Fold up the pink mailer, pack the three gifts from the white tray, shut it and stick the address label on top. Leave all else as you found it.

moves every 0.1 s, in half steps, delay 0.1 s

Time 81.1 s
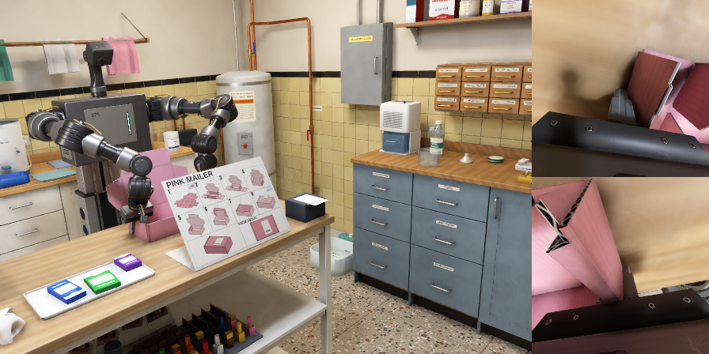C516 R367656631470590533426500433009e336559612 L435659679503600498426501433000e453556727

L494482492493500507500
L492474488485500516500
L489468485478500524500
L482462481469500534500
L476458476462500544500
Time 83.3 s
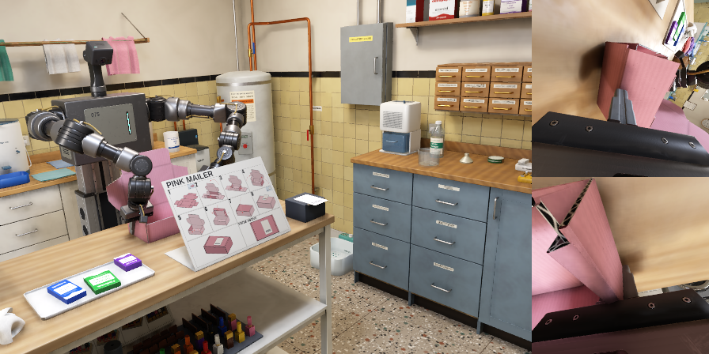C516 R367656631470589533426500433009e336559612 L423638668445564447452423457000e463568763

L501504496500500500540
L501502496500500500540
L501502496500500500540
L500502497500500500540
L500502497500500500527
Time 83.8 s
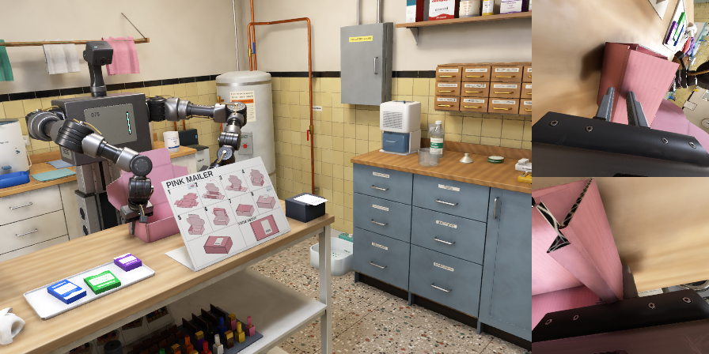C516 R367656631470589533426500433009e336559612 L423638668445564447452423457030e463568763

hold
L500502494
L489502485
L479502473
L471502466504500498500
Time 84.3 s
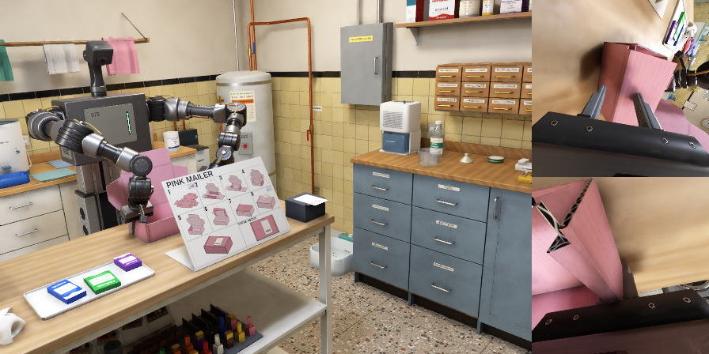C516 R367656631470589533426500433009e336559612 L421638665445564447452423457049e462568761

L470506467508500494500
L475512477523502480500
L478518491540508471500
L479522502554514468500e468428371
L478528512565518470500
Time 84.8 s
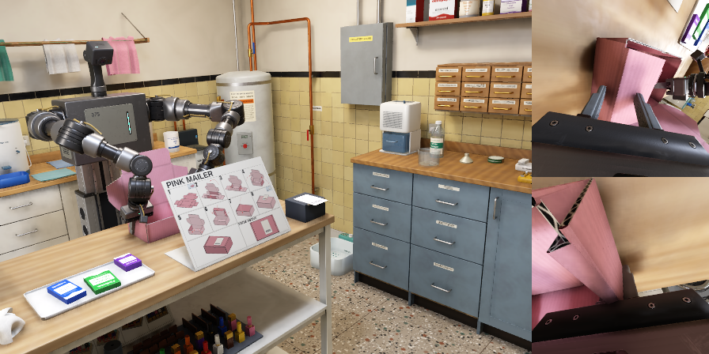C516 R367656631470589533426500433009e336559612 L415640661453579462441439447050e461564748

L477534522575520479500
L474538528582520488500
L476542527583514489500
L481540521574508487500
L500530521548502489500
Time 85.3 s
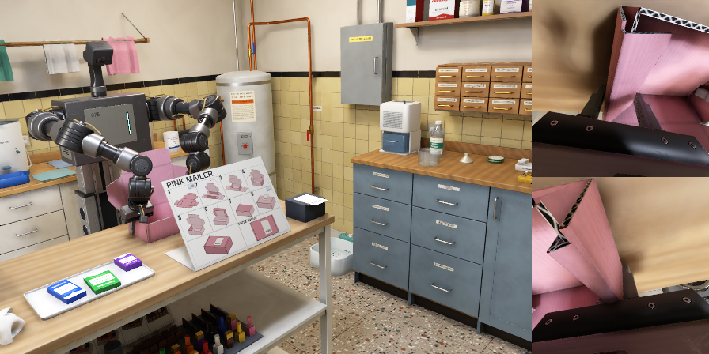C516 R367656631470589533426500433009e336559612 L409649666464590523427488433050e441554710

L517520523
L522512520
hold
L507502504
hold
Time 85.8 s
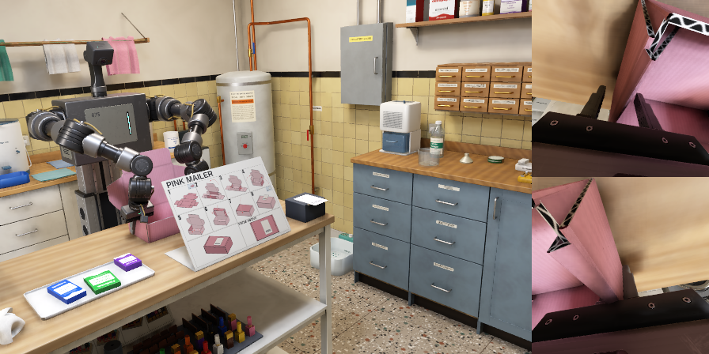C516 R368656632470589533426500433009e336559612 L411652670467588535426499433050e431557699

hold
L506502503503502500460
L506502503503502500460
L504502501501500499460
L506502503501500499461
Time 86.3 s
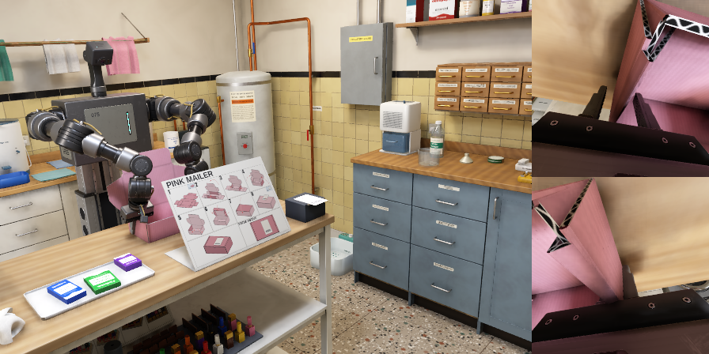C516 R368656632470589534426500433009e336559612 L410652670467587536425499433040e431557699

hold
hold
hold
hold
L500500497500500500497
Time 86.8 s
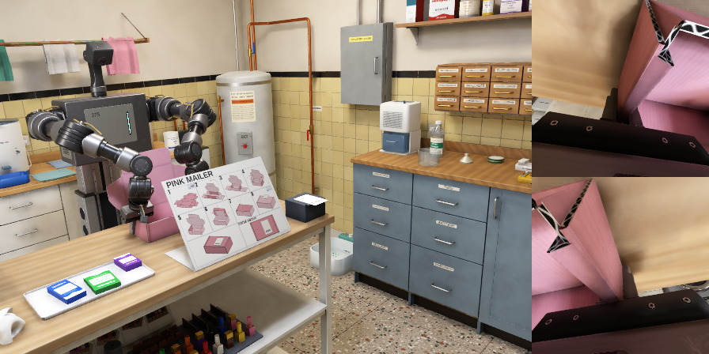C516 R368656632470589534426500433009e336559612 L411652671467587536426500433010e431557699

hold
hold
L500506497
L500512497
L500518497
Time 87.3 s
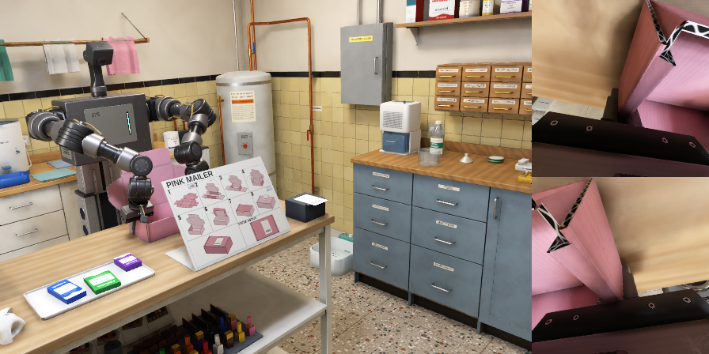C516 R368656632470589534426500433009e336559612 L411653671468587536426500433009e431557699

L500522497
L500528497
L500530497
L500530497
L500532497
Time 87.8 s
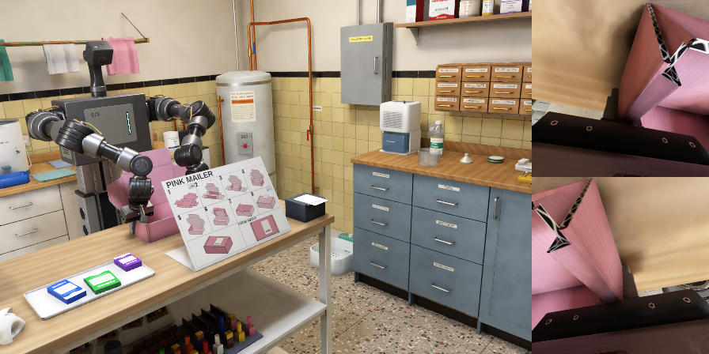C516 R368656632470589534426500433009e336559612 L412655671468588536426500433009e430559698

L497534497
L499536499
L497536500
L496538502
hold
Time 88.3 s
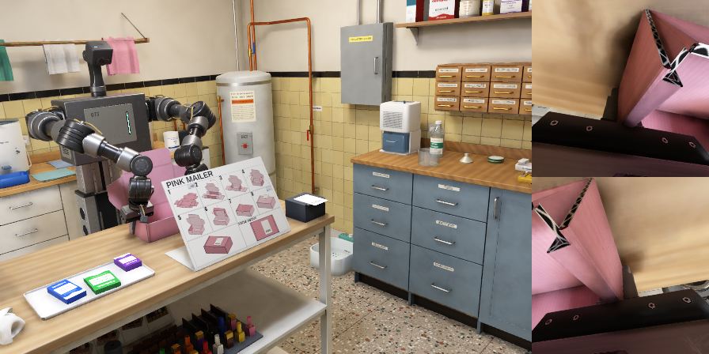C516 R368656632470589534426500433009e336560612 L412657670471590533426500433009e431560699

L494536503
hold
hold
R497512500506500505517 L494522503
R503506497 L494512503
R513478485 L494510503
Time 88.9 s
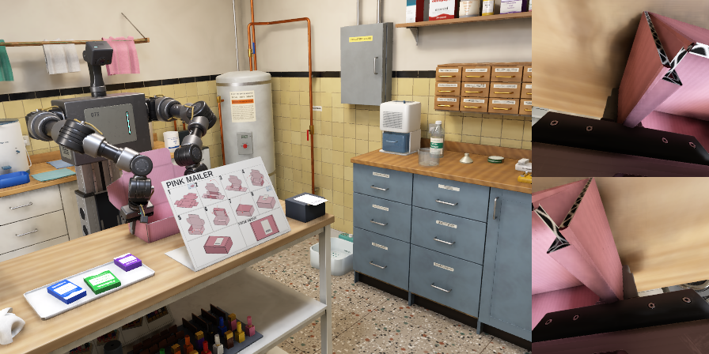C516 R368656632470589534426500433009e337560613 L412657670471590532425500433009e432560700

R526446472
R535414462
R536400460
R531398469
R522412479e515434528
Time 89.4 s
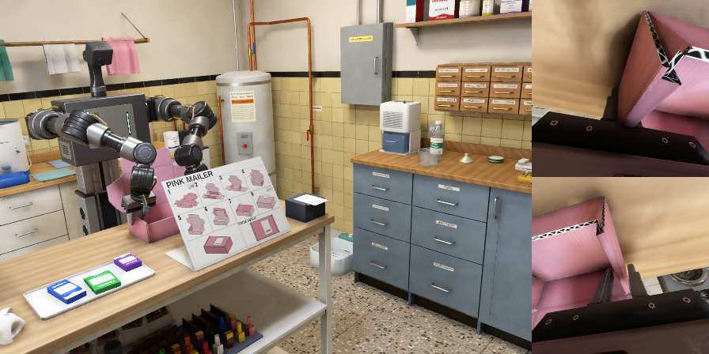C516 R374639625468588536426500433026e342547619 L412657669470590532426500433009e432560700

R511446488
R503478494
hold
hold
hold
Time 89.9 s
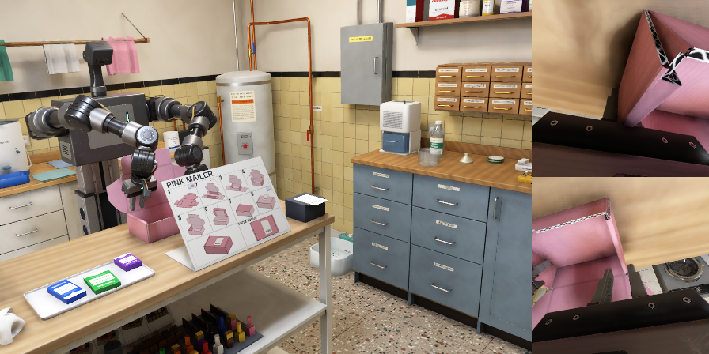C516 R376629623468588536426500433026e343541621 L412657669470590533426500433009e432560700

hold
hold
R506506497
hold
hold
R503502497
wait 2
R478500459484500488500 L495512506509500508500
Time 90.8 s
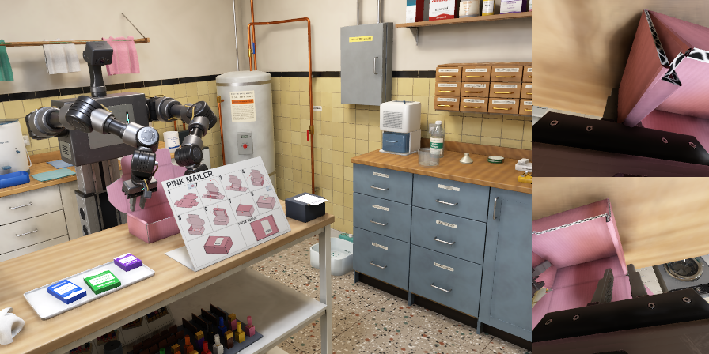C516 R376630623468588536426500433026e344542622 L412657669470590533426500433009e432560700

R454498417469500475500 L492512506509496508500
R433490377457500461500e333444381 L481506512510486507500
R427488366452500454500e325448401 L467500519510472507500
R426484368450502454500e319458419 L456494525507462507500
R427480372448502453500e321474438 L453488528505454507500
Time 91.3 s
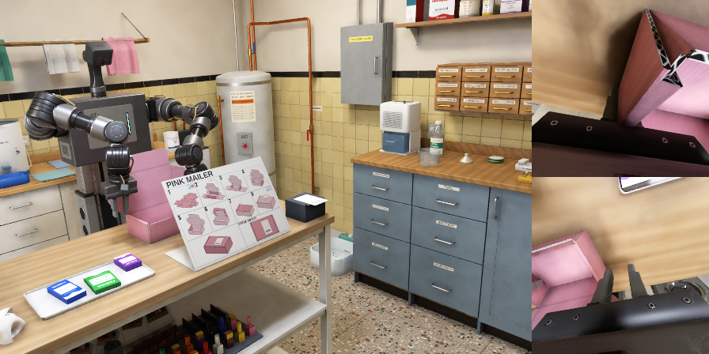C516 R362628599493599508426500433026e308531598 L408656670465589530435500424009e437561705

R427478372448500453500e316504449 L447490522503448506500
R424480369448500456500e314530461 L443494513502444504500
R425482375453502460500 L435496503502442504500
R434484391459502465500e347554490 L432496498500438503500e531538555
R460488434472500477500e399542498 L432498492500434503500
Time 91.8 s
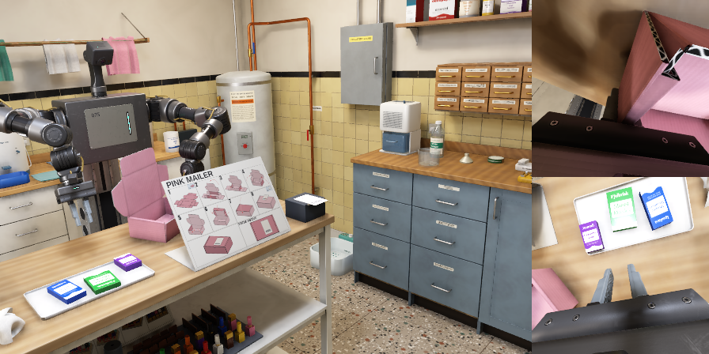C516 R347624571526592471425500434026e273535591 L396654674454588515470500405009e446568717

R483494474e456522501 L433498485499432501500
Re492504500 L432498474499430501500
L435500465499430501500
L436500455499428501500
L438500446499426501500
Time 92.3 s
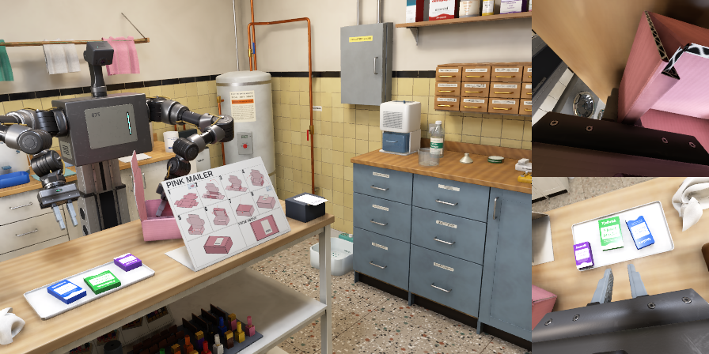C516 R342622563535585460425499434026e260540590 L378654668454588484533500406009e448580723

R497502500 L448498439499424501500
L456498433499424501500
L467500429500424500500e446512435
L475500426499426499500e438502428
L486500420499426499500
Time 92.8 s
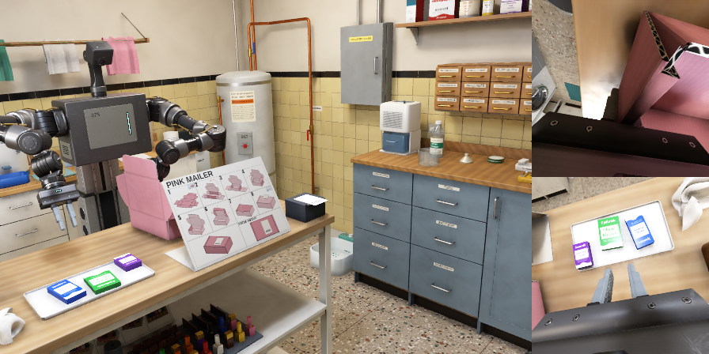C516 R341622563535585460425499434026e260540590 L367654652473588460583500445009e436585710

L498500419500428500500
L516500417500428500500
L531500418499432499500
L546500417499434499500
L554500420500436500500e443484456
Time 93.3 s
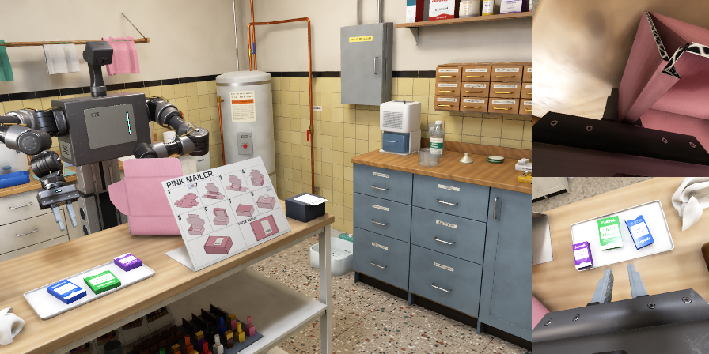C516 R341622562535585460425499434026e260540590 L368654634498587451600500497009e423585698

L564500423500438500500
L569498427499442499500
L573498434499446499500
L574500440500452500500
L572502447500456500500
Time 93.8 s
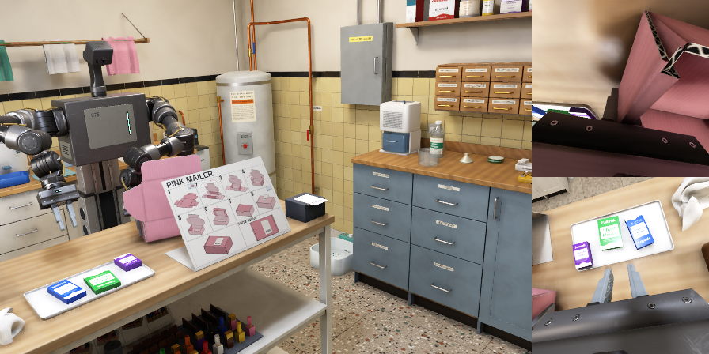C516 R341622562535585460425499434026e260540590 L383654615522587457589500546009e409582689

L566506454501464499500
L552508466499476499500
L537512477
L528516485
L521518489
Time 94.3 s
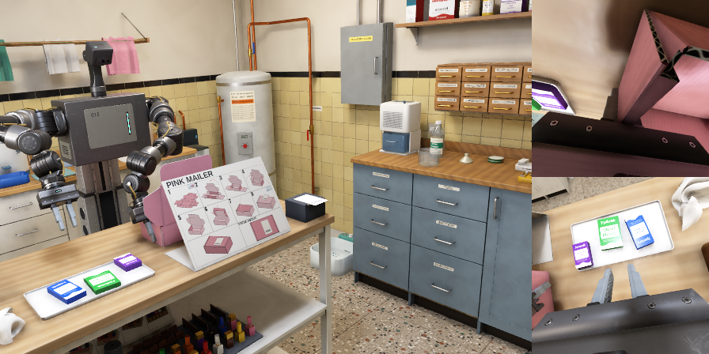C516 R341622562535585460425499434026e260540590 L397656605532588465574500568009e399580684

L512514492
L510514495
hold
hold
hold
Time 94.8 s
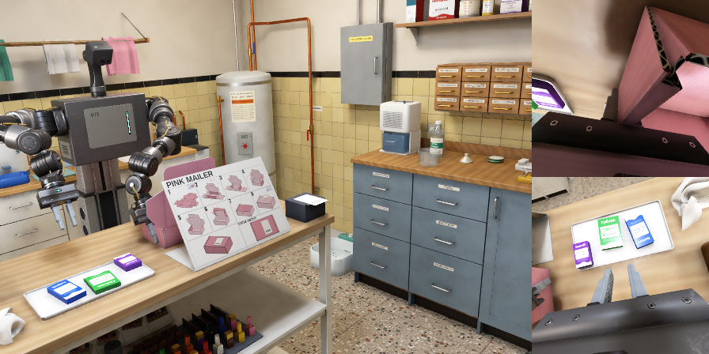C516 R341622563535585460425499434026e260540590 L398656604532588465574500568009e399580684

hold
hold
R504502496
hold
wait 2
R530516476509502505540 L508514497500502497517
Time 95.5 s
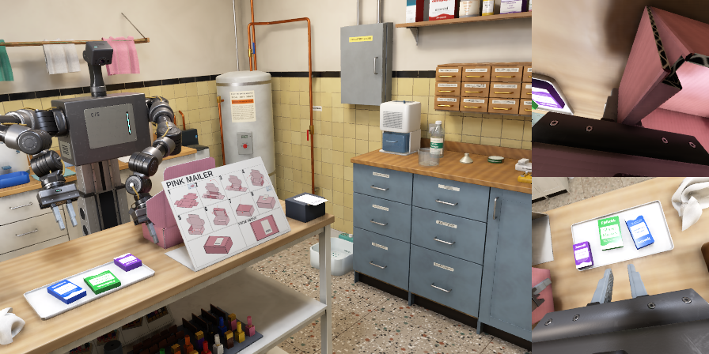C516 R341622563535585460425499434026e260540590 L398656604532588465574500568009e399580684

R559530453516504512540 L507508498
R585542436522504517540 L496482510e519486503
R590546433524504519540 L484448523e533472506
R581544441521504516540 L473420532e534460504
R566542452516504515500 L469412537499500499500e526460502
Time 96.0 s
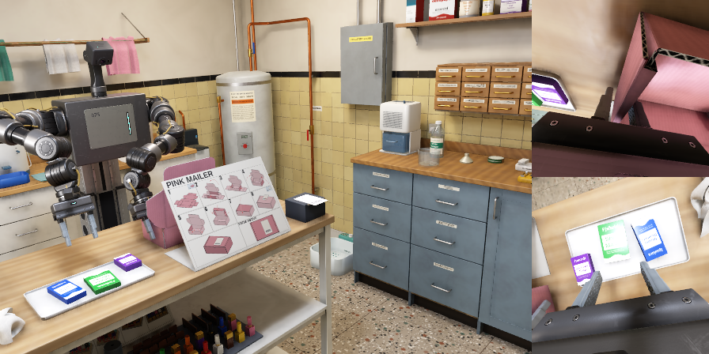C516 R357630550524593473423501436075e283542589 L396650606532588464574500567026e401578684

R552548461513502512500 L470410533e513444495
R536566473507502507500 L478408524e510416492
R519570485503500503500 L492420515e504408493
R504548493 L498452509e504438496
L499482504
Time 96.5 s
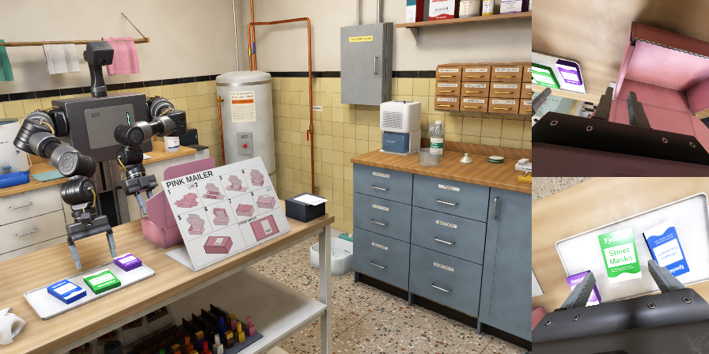C516 R367645543517597481422501437093e311556596 L391629612533587463574500567026e405559683

R497500500
hold
L501500501
hold
R499500501 L499498501
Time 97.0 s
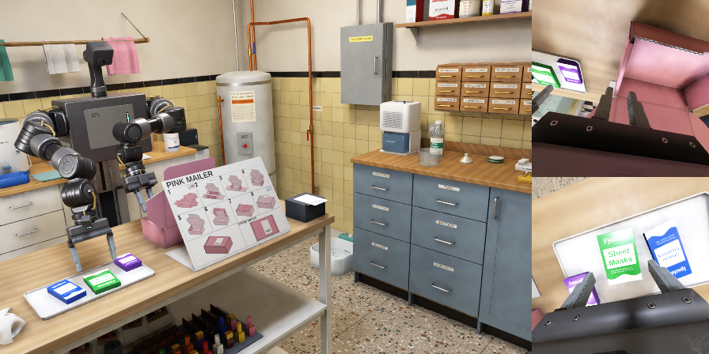C516 R367645543517597480422501437093e311557596 L391628612533587464574500567026e405559683

R497498503 L497496503
R497498503
hold
hold
hold
R499532501499502501500 L515494516508524491500e522468509
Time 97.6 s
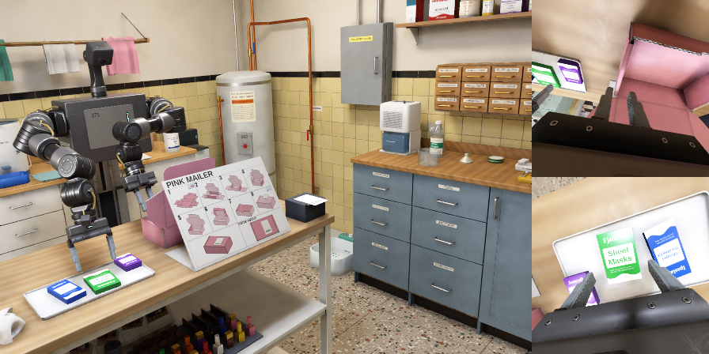C516 R366645543517597480422501437093e310556596 L391628613533587464574500567026e405559683

R499560501 L530486533517548481500e536430519
R499566501 L543480547526566472500e541404526
R501546501 L543480550527568470500e534408528
R501524501 L530486535519546479500e524440522
L512494516510520492500e510478509
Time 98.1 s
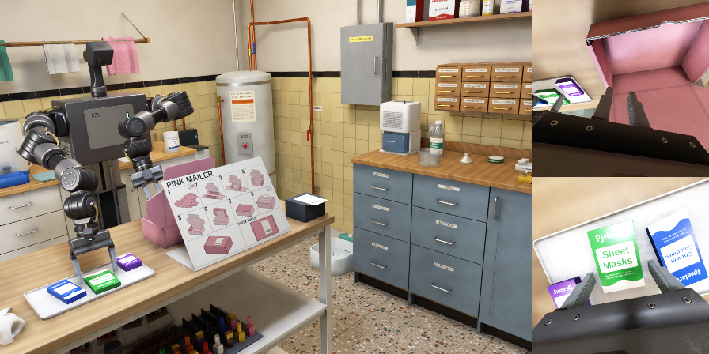C516 R366656543516597480422500438093e313565597 L399624621534587463593476528026e413541688

R499502499500500500500 L502500504e500498500
Le500500500
R500500500
R501498501500500500460
R499498501500500500460
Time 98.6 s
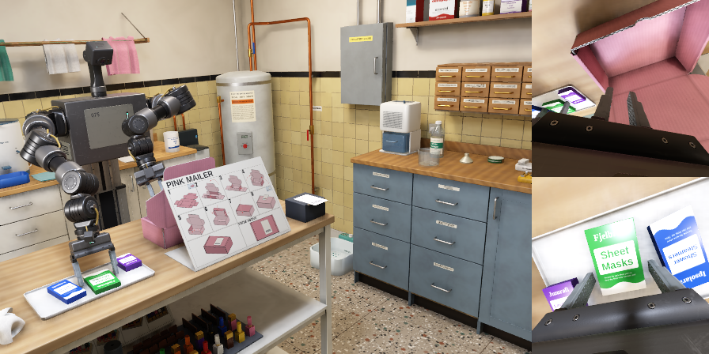C516 R366657543516597480422500438093e313565597 L399624622533587464594474524026e413540688

R500498500500500500460
R500500500500500500460
R500500500500500500490
R500500500500500500490
R499482501500500500490 L509496511505516494500
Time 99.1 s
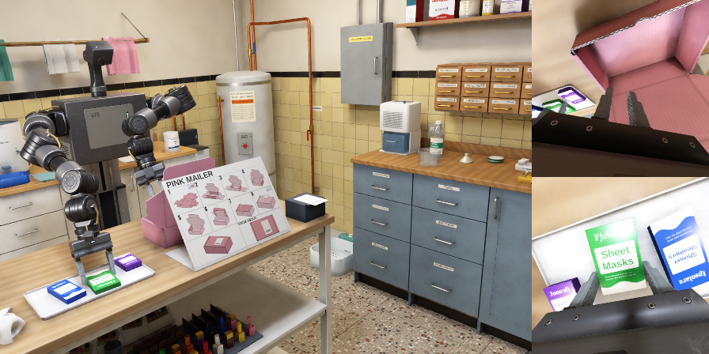C516 R366657543516597480422500438074e313565597 L399624622533587464594474524026e413540688

R500450503 L527488530515544481500
R503416524 L542480546524566471500e537456534
R507394561500498500500 L549478553528576466500e540450539
R509404600500496500500 L551478551528576466500
R512430630500496500500 L553480546527576465500
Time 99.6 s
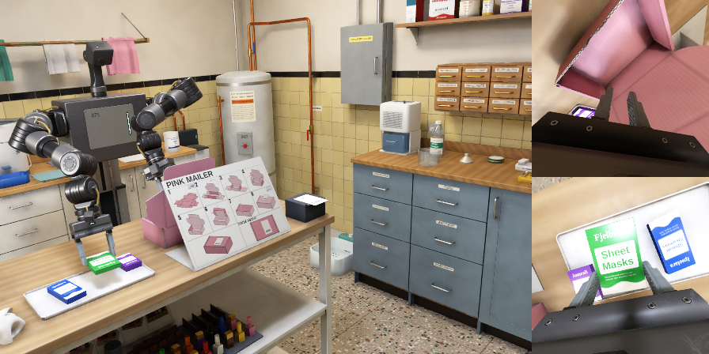C516 R367639553516596480422500437074e305549594 L409620632534586463584454471026e421531696

R513460649501494501500 L553484540525576463500
R516474655501494501500e496462504 L555486534525578463500
R519478655501494501500 L558486531524578462500e536468546
R520480656501496501500 L559486530522578461500e536470549
R537482650501496501500 L559488527521576459500e539476552
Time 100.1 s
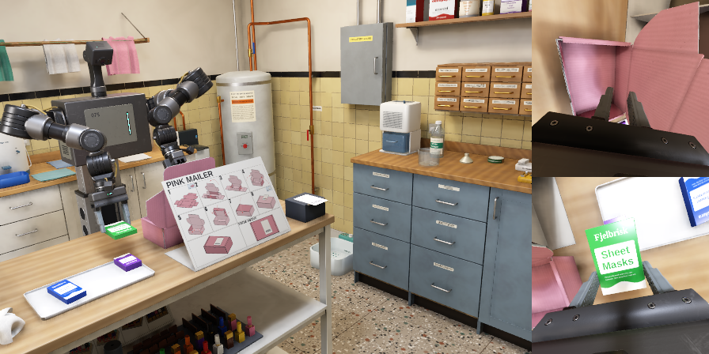C516 R371632586517596480425500434074e302541594 L421617639535584458537446424026e429525705

R565490637 L558490523519576461500e542482557
R594496620 L559492518518576462500
R613500611 L560492517518578462500e556504570
R612520594 L562494515517578461500e563520576
R600556577 L560494517518578459500e559522578
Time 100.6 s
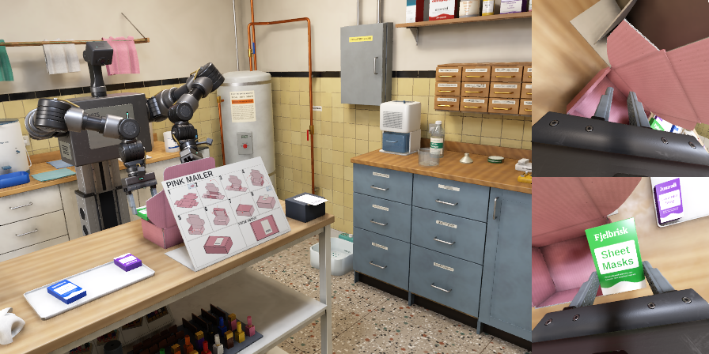C516 R393631618516597481426499433074e330540609 L437614645531580448458462417026e443523723

R570592548 L559494516517578461500e555530579
R539618517 L556492513517580461500e548526581
R513614495 L554494512515576462500e542528576
R500586492 L550494513514570464500e533526562
R498548496 L537496512510552471500
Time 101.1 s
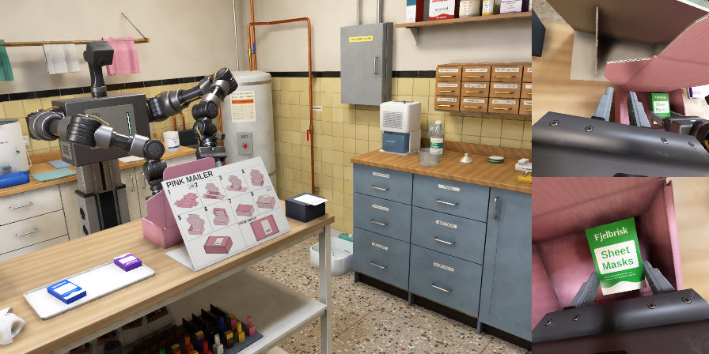C516 R403653624516597481426499433074e341555617 L450613648522579442412490454026e453528738

R497520500 L517496508505528486500
L503498503
hold
L499500499
hold
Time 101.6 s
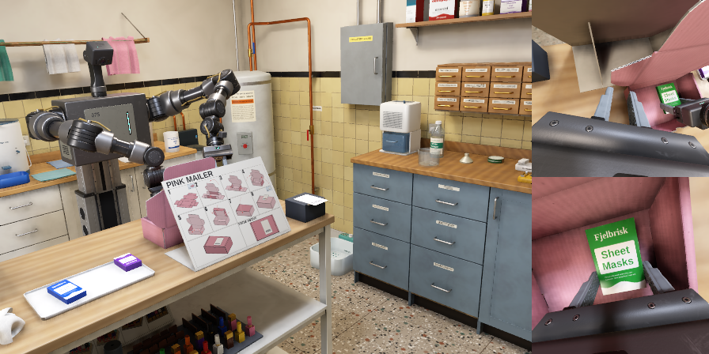C516 R402657624517597481426500433074e342560618 L453613649518579441405500470026e456530744

hold
R500500500500500500510
R500500500500500500509
hold
hold
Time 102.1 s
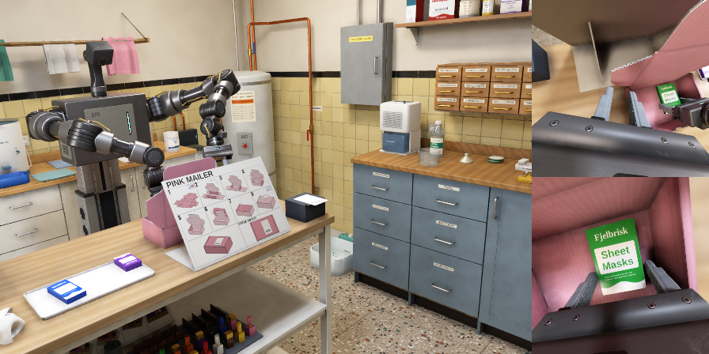C516 R403657624517597481426500433084e342560618 L453613649518579441405500470026e456530744

R499482501
R499450501
R493410502
R483376501
R457380482
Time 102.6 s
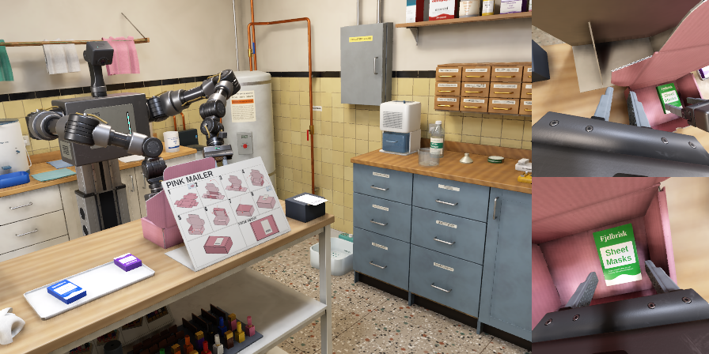C516 R401642624517597481426500433083e339549615 L453613649518579441405500470026e456530744

R422418449
R393462419e394462426
R381486402e380480424
R386500394501498501500e376492431
R402506384500496500500e380502442
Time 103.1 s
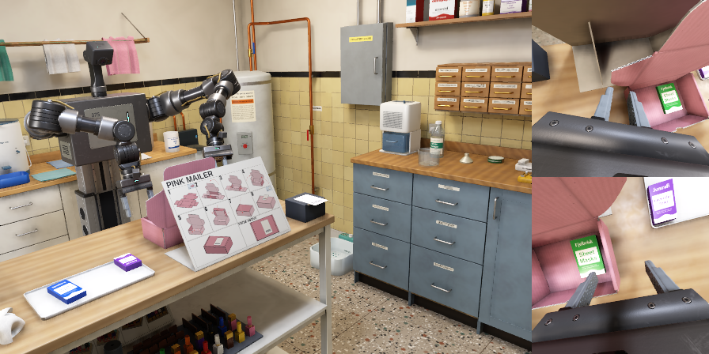C516 R378631606517597481426500433083e314540599 L453613649518579441405500470026e456530744

R422510375500494500500e396508457
R437514364500494500500
R445516358500492500500
R448520355500492500500
R449518354500492500500
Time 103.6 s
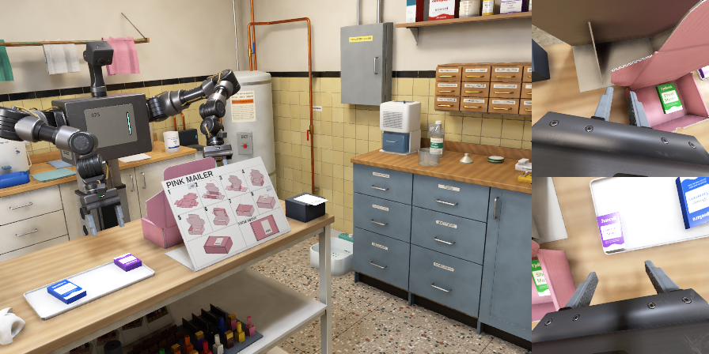C516 R362634573518597482430500428083e293544591 L453613649518579441405500470026e455530744

R449518357499492501500
R451518358497492500500
R451524358499492499500
R457530369499492499500
R463542388500494500500
